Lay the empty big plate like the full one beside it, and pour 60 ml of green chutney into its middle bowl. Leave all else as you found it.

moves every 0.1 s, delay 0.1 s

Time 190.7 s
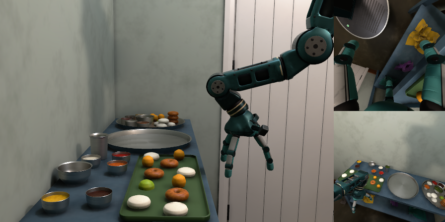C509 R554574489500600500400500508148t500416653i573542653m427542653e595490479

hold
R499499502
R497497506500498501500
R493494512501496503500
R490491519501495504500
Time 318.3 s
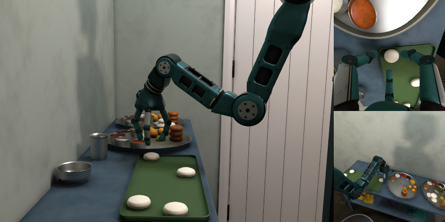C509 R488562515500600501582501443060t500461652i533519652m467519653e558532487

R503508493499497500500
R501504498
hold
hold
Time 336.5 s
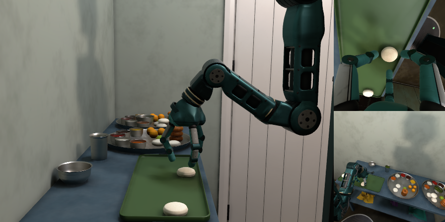C509 R513565475500600500597500478060t500462652i533519652m467519652e589537478

hold
hold
R500504500
R500509500
R500514500
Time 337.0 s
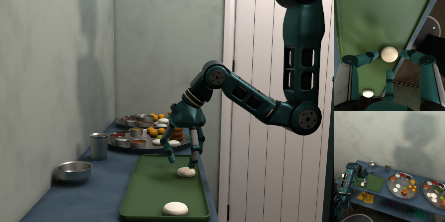C509 R513566475500600500597500478060t500462652i533519652m467519652e590537479

R500516500
R500514500
R499509500
R499504500
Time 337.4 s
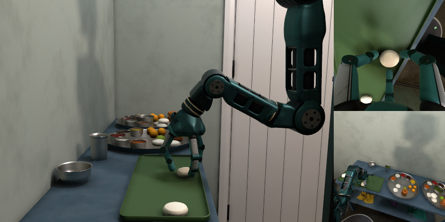C509 R513572475500600500597500477060t500462652i533519652m467519652e592536479

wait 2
R500500500
Rt500502500i498499500m502499500
Rt500505500i496498500m504498500
Rm504498500
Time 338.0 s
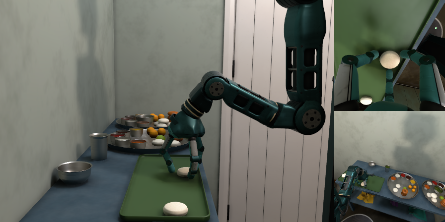C509 R513573475500600500597500477058t500463652i532519652m468519652e592536479

Rt500505500i496498500m504498500
Rt500505500i496498500m504498500
Rt500505500i496498500m504498500
Rt500499500i500500501m501499500
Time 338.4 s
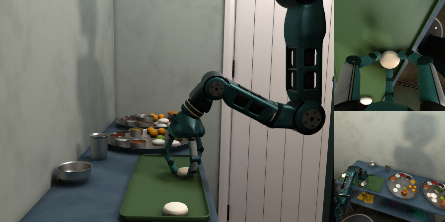C509 R513573475500600500597500477047t500470653i528516653m472516653e592536479

Rt500503499i496498499m504498499
Rt500506498i492496497m507496497
Rt500506498
Rm507496498
R500496500i493496498
R500492501t500505499
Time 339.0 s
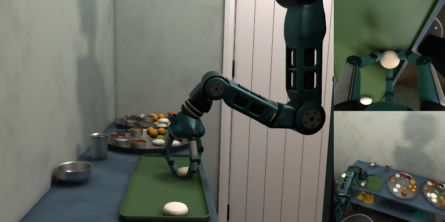C509 R513573475500600500597500477044t500471652i527516652m473515652e592536479

R499486506500502500500
R496483514500505500500
R492484527500510500500
R489488539500515500500
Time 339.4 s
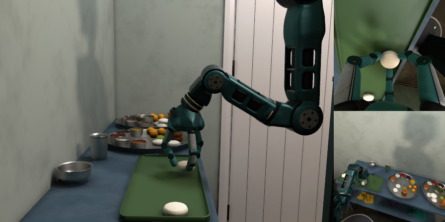C509 R512568478500600500597500474044t500471652i527516652m473515652e590536478

R487491549500517499500
R486494553501517499500
R486497555501517500500
R486499555501516500500
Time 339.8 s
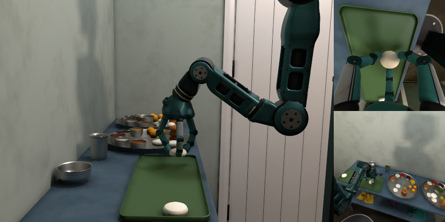C509 R507564496500600499588499453044t500471652i527516652m473515652e580537478

R486500555501514500500
R485501554501513500500
R485502554501512500500
R485504554501511500500
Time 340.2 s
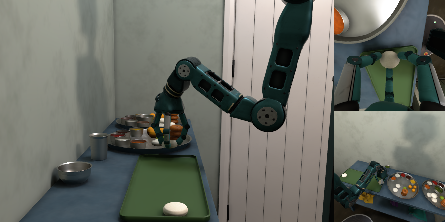C509 R502564519500600499577499436044t500471652i527516652m473515652e569535484

R487508551501509501500
R489511544501508501500
R492515530501505500500
R495517517501503500500
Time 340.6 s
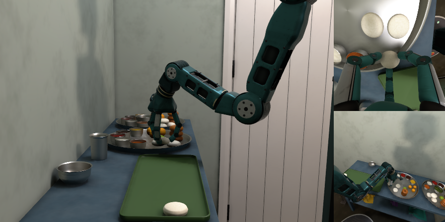C509 R496567540500600499567499426044t500471652i527516652m473515652e560532493

R498515506
R499509501
R500505499
hold
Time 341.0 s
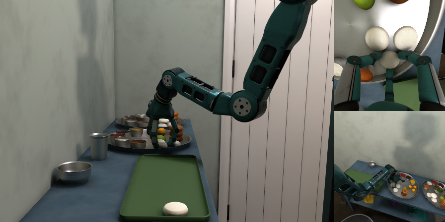C509 R495573545500600500565500424044t500471652i527516652m473515652e559531495

hold
R500500500t500504499i495497499m505497499
R500499499t500501500i498499500m502499500
Rt500499500i501500500m499500500
R500499499t500499500m499501500
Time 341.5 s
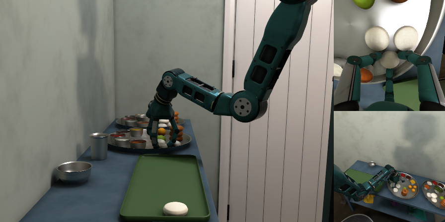C509 R495573545500600500565500424045t500470653i527516653m473516653e559531495

Rt500498500i502501500m498501500
R500497499t500497500i502501500m498501500
R500491499t500495500i504502500m496502500
R500485496500499500500i503501500
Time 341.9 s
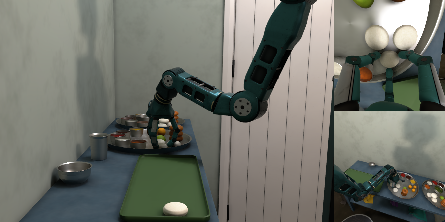C509 R495572544500600500565500424051t500467653i530517653m471517653e559531495

R501482484500496500500t500497500
R502482470500493500500
R503486456500491500500
R504491447500488500500
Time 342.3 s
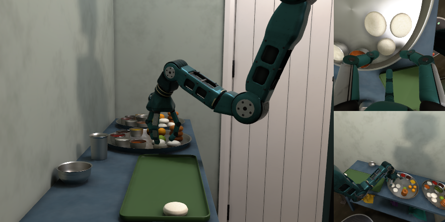C509 R495565536500600501570501428057t500463653i532518653m468518653e560532493

R505496443499486500500
R504498443499485500500
R504499443499484499500
R504500443499483499500
